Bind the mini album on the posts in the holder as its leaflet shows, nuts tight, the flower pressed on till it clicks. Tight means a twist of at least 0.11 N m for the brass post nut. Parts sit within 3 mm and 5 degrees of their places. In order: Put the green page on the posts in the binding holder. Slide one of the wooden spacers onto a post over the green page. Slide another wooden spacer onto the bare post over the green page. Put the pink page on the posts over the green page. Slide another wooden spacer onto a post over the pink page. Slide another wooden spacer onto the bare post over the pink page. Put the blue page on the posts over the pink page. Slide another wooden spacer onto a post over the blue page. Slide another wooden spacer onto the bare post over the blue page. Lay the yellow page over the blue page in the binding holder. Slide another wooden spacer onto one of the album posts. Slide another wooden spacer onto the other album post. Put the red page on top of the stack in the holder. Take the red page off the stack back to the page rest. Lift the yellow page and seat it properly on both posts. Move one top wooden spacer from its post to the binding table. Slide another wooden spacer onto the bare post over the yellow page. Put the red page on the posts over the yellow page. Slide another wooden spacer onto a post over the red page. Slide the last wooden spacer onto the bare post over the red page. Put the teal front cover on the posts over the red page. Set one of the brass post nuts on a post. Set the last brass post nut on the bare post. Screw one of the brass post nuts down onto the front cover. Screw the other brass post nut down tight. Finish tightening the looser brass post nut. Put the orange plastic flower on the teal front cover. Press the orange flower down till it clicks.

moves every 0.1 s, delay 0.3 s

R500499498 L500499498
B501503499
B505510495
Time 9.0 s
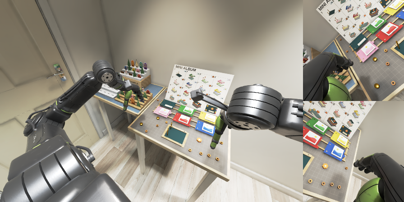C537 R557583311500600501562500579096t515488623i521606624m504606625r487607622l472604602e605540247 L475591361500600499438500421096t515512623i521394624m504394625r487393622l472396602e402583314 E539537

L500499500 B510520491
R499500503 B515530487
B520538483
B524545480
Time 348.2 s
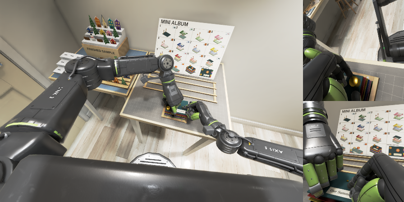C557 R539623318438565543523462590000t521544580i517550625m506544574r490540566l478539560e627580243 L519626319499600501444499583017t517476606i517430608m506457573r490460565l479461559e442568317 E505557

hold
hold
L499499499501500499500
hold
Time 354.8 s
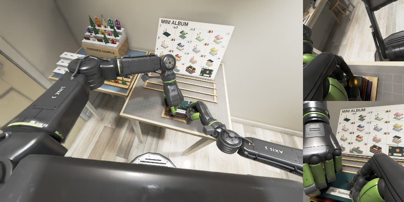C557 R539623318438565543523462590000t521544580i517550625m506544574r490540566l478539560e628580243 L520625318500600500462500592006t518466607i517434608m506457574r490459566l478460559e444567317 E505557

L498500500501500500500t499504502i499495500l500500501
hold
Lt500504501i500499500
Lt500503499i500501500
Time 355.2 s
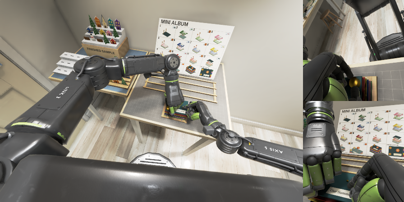C557 R539623318438565543523462590000t521544580i517550625m506544574r490540566l478539560e627580243 L520625318500600500475500597007t518467607i517434608m506457573r490460565l478460559e449568317 E505557

Lt500503499i500501500
Lt500502499m500500501
hold
L499499500500489500500t499503500i500499500l501501500
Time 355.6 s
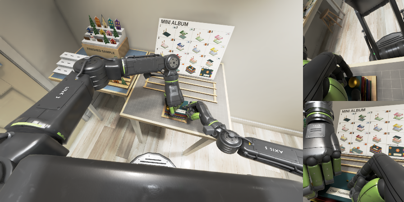C557 R539623318438565543523462590000t521544580i517550625m506544574r490540566l478539560e628580243 L520626318500600500475500597014t518473607i517431608m506457574r490459566l478460559e448568317 E505557

L499499501500468500500e469501500
L497499501500453499500i500499500
L496499500500449499500e452494497
L498498499499460499500e466491497
L500498499500481499500
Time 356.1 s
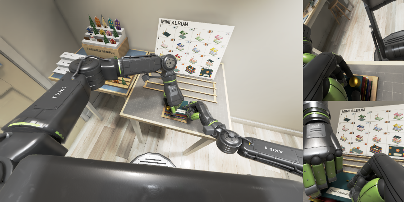C557 R539623318438565543523462590000t521544580i517550625m506544574r490540566l478539560e627580243 L520626319499600501454499589017t517475607i517431608m506457574r490460566l479461559e442568317 E505557

L500499499
L499499500500500499500
L499499500
Ri499505501
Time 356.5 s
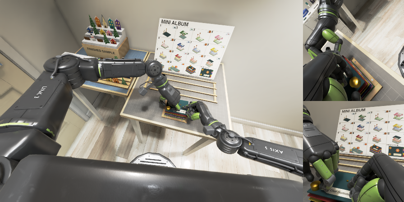C557 R539623318438565543523462590000t521544580i517551625m506544574r490540566l478539560e628580243 L519625319500600500415500552018t517476607i517430608m506457574r490460566l479461559e429565316 E505557

L499499499500506500500
L499499499500516500500
L499500499500517500500
hold
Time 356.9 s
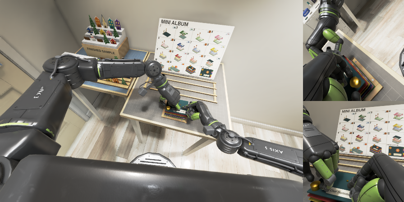C557 R539623318438565543523462590000t521544580i517550625m506544574r490540566l478539560e628580243 L519625319500600500414500551018t517476607i517430608m506457574r490460566l479461559e428566316 E505557

hold
hold
Lt501495499i501505500
hold
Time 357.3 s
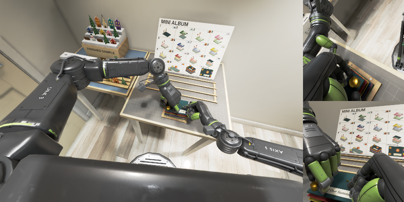C557 R539623318438565543523462590000t521544580i517550625m506544574r490540566l478539560e628580243 L519626319501600500425500566018t517476607i517430608m506457574r490460566l479461559e432567316 E505557

Ri498504501 Li501505500
Lt500498500i499500500
hold
Ri499502500 Lt500498500
L499499500t500497500
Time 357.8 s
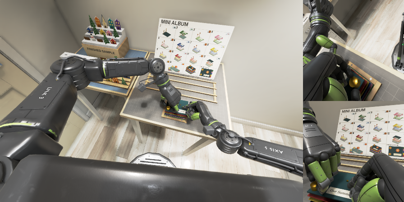C557 R539623318438565543523462590000t521544580i517551625m506544574r490540566l478539560e628580243 L519626319500600500425500566011t518472606i518434608m506457574r490460566l479461559e432567316 E505557

Ri499501500 L499499500500501500500t500497500
Lt500497500
Ri499502500 L499499499500500500500
Ri499503500
